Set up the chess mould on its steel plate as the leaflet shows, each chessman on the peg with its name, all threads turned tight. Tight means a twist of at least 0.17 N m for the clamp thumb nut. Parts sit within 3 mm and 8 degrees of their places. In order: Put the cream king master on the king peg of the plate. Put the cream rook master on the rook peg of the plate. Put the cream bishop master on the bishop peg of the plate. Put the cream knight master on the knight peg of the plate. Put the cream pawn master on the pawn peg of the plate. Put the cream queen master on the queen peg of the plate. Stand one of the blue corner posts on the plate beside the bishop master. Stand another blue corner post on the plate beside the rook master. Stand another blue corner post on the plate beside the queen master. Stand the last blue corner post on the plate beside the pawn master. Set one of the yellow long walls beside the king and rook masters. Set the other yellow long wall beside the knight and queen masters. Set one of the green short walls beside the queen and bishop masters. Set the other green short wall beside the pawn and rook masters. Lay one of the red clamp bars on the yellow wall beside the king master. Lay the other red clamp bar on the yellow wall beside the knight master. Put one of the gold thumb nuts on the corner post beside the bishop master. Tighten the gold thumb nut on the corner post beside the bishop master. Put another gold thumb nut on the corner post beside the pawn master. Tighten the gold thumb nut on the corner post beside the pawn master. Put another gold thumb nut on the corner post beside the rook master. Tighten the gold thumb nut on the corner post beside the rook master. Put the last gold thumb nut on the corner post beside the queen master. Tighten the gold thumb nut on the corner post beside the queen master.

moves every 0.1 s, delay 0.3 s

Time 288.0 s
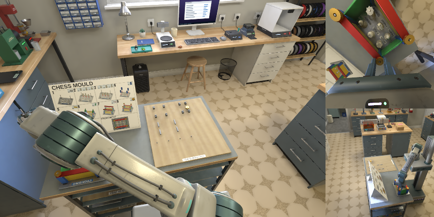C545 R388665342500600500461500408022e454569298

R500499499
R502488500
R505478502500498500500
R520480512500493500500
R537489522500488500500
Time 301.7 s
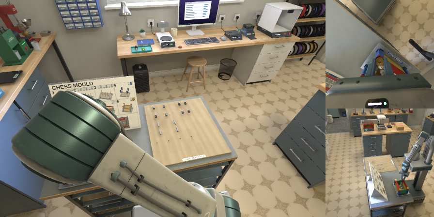C545 R429665326500600500441500419022e471544281

R500500501500499500513
hold
hold
hold
R500500500500496500500e498501496
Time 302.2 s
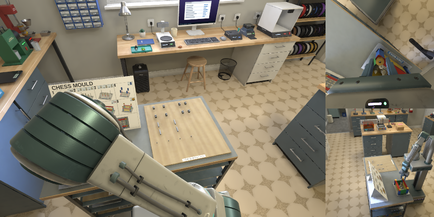C545 R429665327500600500440500420035e471544281

R500500500500476500500e499500497
R501500499500455500500
R501500500500445500500
R501500500501443500500
R500500500501442500500
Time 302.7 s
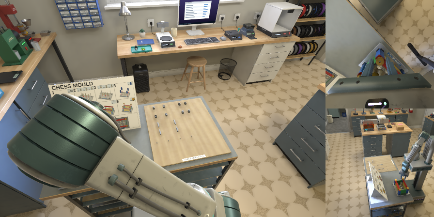C545 R429665327500600500471500404035e472544282

R500500499500443499500
R500500500500443499500
R500500500500443500500
R500500500500443500500
R501500500500443499500
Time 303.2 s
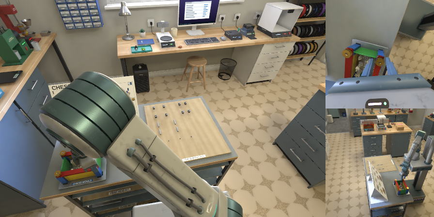C545 R429665326500600500562500421035e476542289

R501500500500443499500
R500500500500443500500
R500500500500443500500
R501500500500443499500
R501500500500443499500
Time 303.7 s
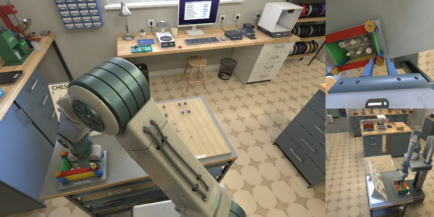C545 R429665326500600500599500516035e481541298

R500500500500443500500
R500500500500443500500
R500499500500444500500
R500499501500444500500
R501500501501443500500
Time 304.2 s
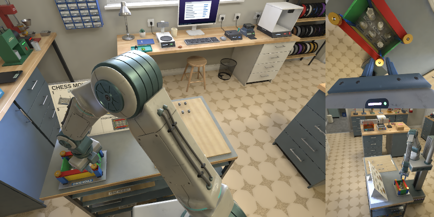C545 R429665326500600500534500594035e486542307

R501500500501443500500
R500500499500443499500
R500500500500443499500
R500500501500443500500
R500500500500443500500
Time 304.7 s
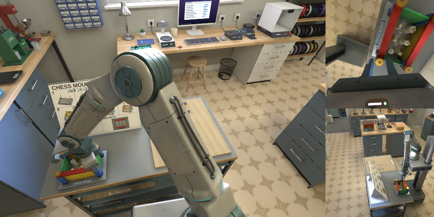C545 R429665327500600500427500568035e492545319

R500500499500443500500
R499500500500443500500
R500500500500443500500
R500500500500443500500
R500500500500447500500
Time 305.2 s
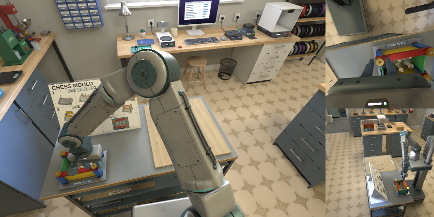C545 R429665327500600500405500469035e497550329

R500500500500467500500
R500500499500488500500
hold
hold
hold
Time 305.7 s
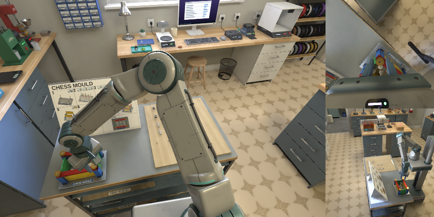C545 R428664327500600500450500414035e500556336

hold
R500501500
hold
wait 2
R501500500500500500465
hold
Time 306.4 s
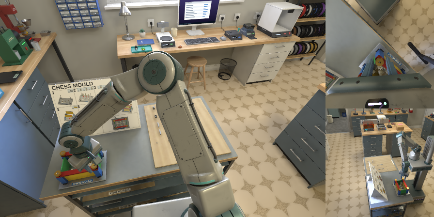C545 R428665327500600500449500414035e500556336

hold
hold
R500500500500512500500
R500499500500535500500
R501499501500551500500
R501499501500557500500
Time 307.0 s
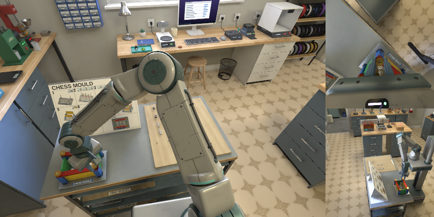C545 R428665327500600500448500415022e500555335

R501499501500557500500
R501499500500557500500
R501499500500557500500
R501499500500557500500
R501499500500557500500
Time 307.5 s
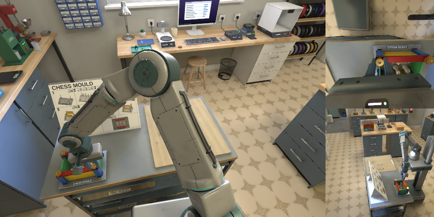C545 R429665327500600500401500483022e496550328

R500499500500557500500
R500499500500557500500
R500499500500557500500
R500499500500557500500
R500499500500557500500
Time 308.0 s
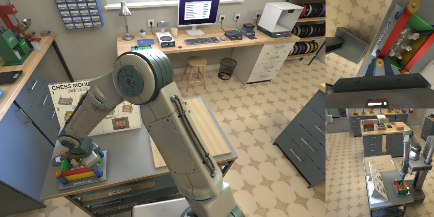C545 R429665326500600500437500578022e491545317

R500499500500557500500
R500499500500557500500
R500499500500557501500
R500499500500558501500
R500499501500557501500
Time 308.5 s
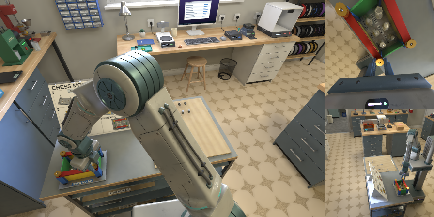C545 R429665326500600500547500588022e485542305

R500499501500557501500
R500499501500557501500
R500499501500557501500
R500499501500557501500
R500499501500557501500
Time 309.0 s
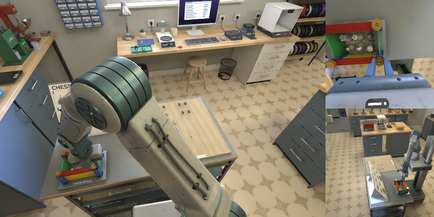C545 R429665326500600500599500512022e481541298

R500499501500557501500
R500498501500557501500
R500498501500557501500
R500498501500557501500
R500498501500557500500
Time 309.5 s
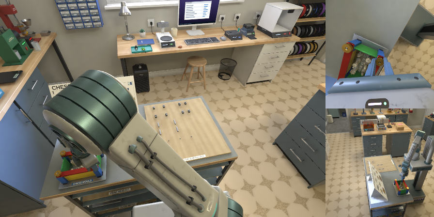C545 R429665326500600500559500419022e476542289

R501498501500557500500
R500498500500544500500
R500498500501522500500
hold
hold
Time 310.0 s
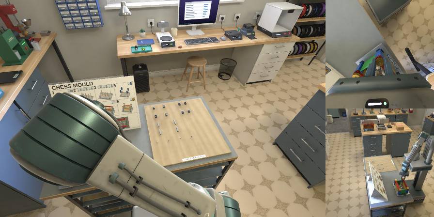C545 R429665326500600500450500413022e470545279

R500498501500500500513
hold
hold
R501500499
R501501499500495500500
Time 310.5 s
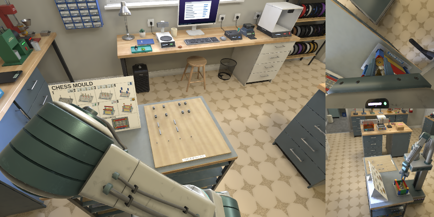C545 R429665327500600500440500420035e469545278

R501500500500476500500
R501500500501455500500
R501500500501445500500
R500500500500443499500
R500500500500443499500
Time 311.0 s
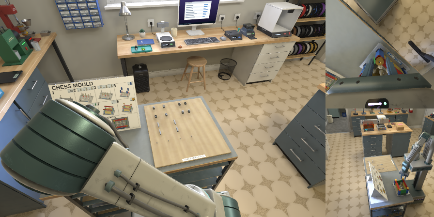C545 R429665327500600500453500412035e470544279

R500500500500443499500
R501500499500443500500
R500500500500443500500
R500500500500443499500
R500500500500443499500
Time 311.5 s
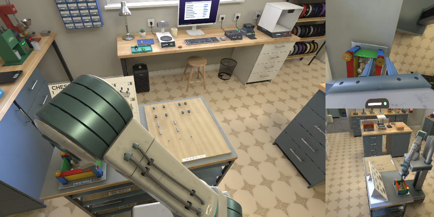C545 R429665326500600501562500421035e477541290

R501500500500443500500
R501500500500443500500
R501500500500443499500
R500500500500443499500
R500500500500443500500
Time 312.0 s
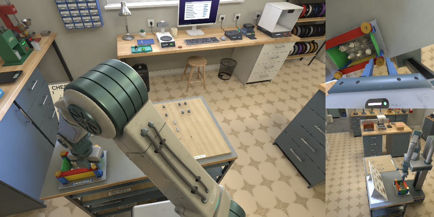C545 R429665326500600500600500505035e481541297

R500500500500443500500
R500500500500443500500
R500500501500443500500
R501499501501443499500
R501499500501443499500
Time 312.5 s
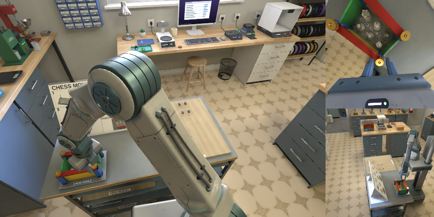C545 R429665326500600500534500594035e486542309

R500500499500443500500
R500500500500443500500
R500500501500443500500
R500500500500443499500
R500500500500443499500
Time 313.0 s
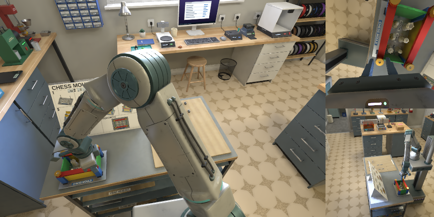C545 R429665327500600500434500575035e492545318

R500500500500443500500
R500500500500443500500
R500500500500443500500
R500501500500443500500
R500500500500447500500
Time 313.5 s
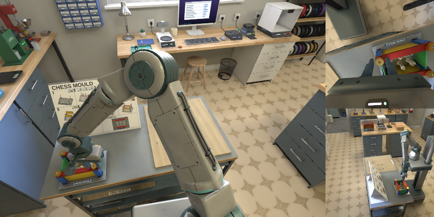C545 R429665327500600500402500478035e497550328

R500500499500466500500
hold
R500500500500498500500
hold
hold
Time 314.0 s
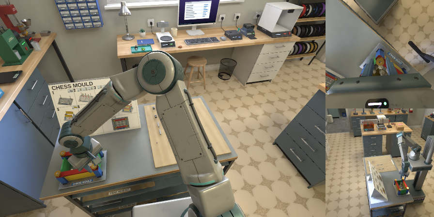C545 R428665327500600500449500414035e500555335

R500500500500501500465
hold
hold
hold
R501500500500504500500
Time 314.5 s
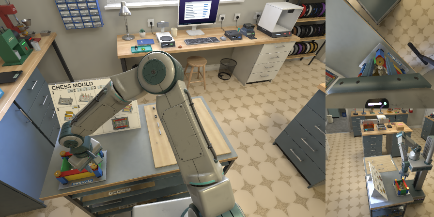C545 R428665327500600500450500413022e500555335

R501500500500523500500
R501500500500544500500
R501500500500555500500
R501500500500558500500
R501500500500558500500
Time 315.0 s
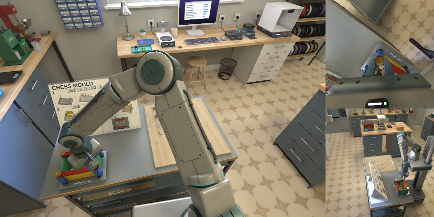C545 R428665327500600500432500427022e499554334

R501500500500557500500
R501500500500557500500
R501500500500557501500
R501500500500557501500
R500500500500557500500
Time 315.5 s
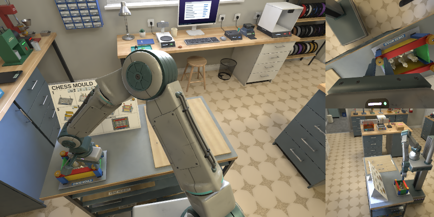C545 R429665327500600500406500534022e493547322

R500500500500558500500
R500500500500558500500
R500500500500557500500
R500500500500557500500
R500500500500557500500
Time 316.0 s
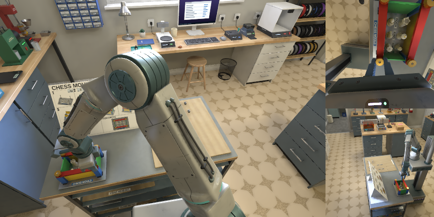C545 R429665326500600500475500597022e489543314

R500500501500557501500
R500500501500557501500
R500500501500557501500
R500500501500557501500
R500500501500557501500
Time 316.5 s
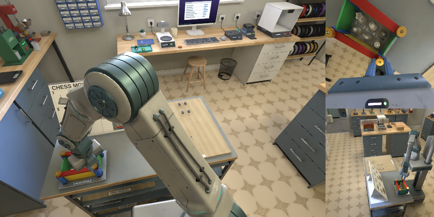C545 R429665326500600500579500561022e483541302

R500500501500557501500
R500500501500557501500
R500500501500557501500
R501500501500557501500
R501500501500557501500
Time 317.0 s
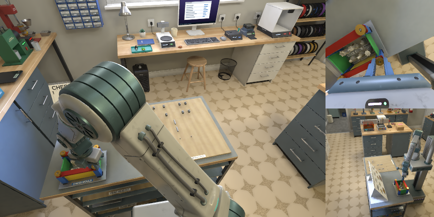C545 R429665326501600500592499460022e478541293

R501500501500557501500
R501500501500558500500
R501500501500558500500
R501499501500557500500
R501499501500553500500
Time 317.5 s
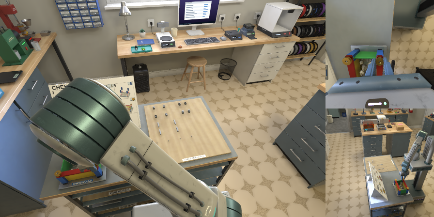C545 R429665326500600500509500400022e473543284

R501499500500533500500
R501499500500512500500
hold
hold
R501499500500500500513
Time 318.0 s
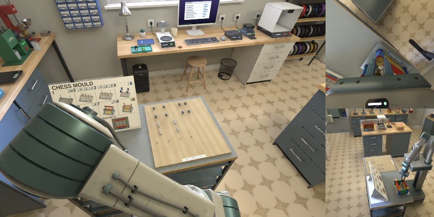C545 R429665326500600500441500419022e469545278

hold
hold
R500500500500499500500
R500501500500495500500
R500500500500476500500
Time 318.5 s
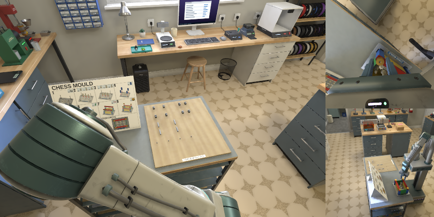C545 R429665327500600500440500420035e469545277

R500500500500455500500
R501500500501445500500
R501500500501443499500
R500499500500442499500
R500500500500442499500
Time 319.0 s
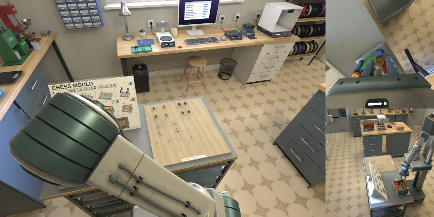C545 R429665326500600500492500400035e472543282

R500500500500443500500
R500500499500443500500
R500500500500443500500
R501500500500443499500
R501500500500443499500
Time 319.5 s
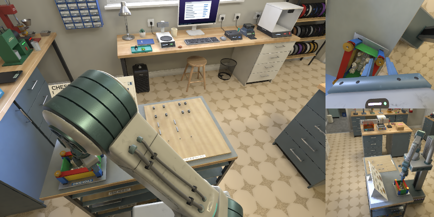C545 R429665326500600501577500437035e476542290

R500500500500443500500
R500500500500443500500
R501500500500443499500
R501500500501443499500
R500500500500443500500
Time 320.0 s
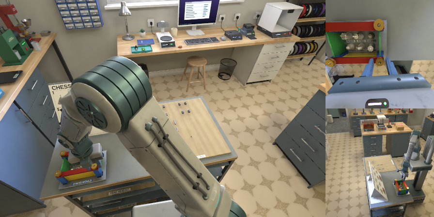C545 R429665326500600500593500537035e481541299

R500500500500443500500
R500500501500443499500
R500500500500443499500
R500500500500443500500
R501500501500443500500
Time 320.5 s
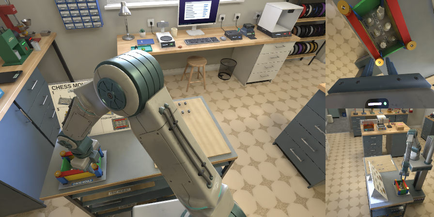C545 R429665326500600500512500599035e486542308

R501500501500442500500
R500500500500442500500
R500500500500443500500
R500499500501443500500
R500500500501443500500
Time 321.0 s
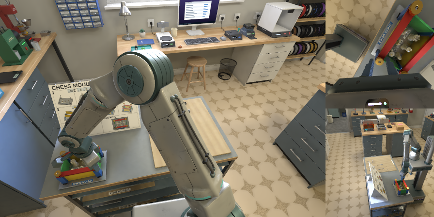C545 R429665327500600500419500558035e492545318

R500500499500443499500
R500500500500443499500
R499500500500443500500
R500500500500447500500
R500500500500466500500
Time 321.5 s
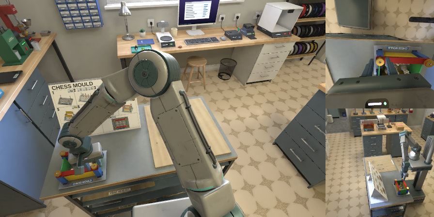C545 R429665327500600500410501457035e497550328

hold
R500500499
hold
R500500500500500500465
R500500500
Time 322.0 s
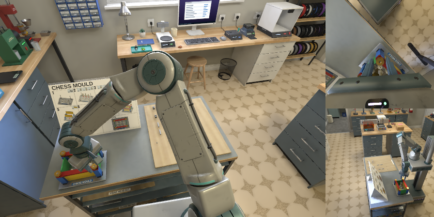C545 R428665327500600501452501412035e500555335

hold
hold
R501500500500504500500
R501500500500525500500
R501500500500547500500
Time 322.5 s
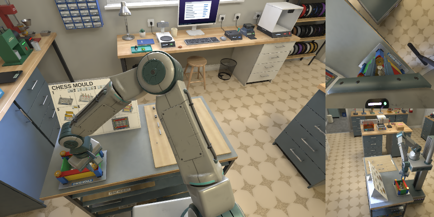C545 R428665327500600501452500412022e500555335

R501500500500557500500
R501500500500559500500
R501500500500559500500
R501500500500560501500
R501500500500560501500
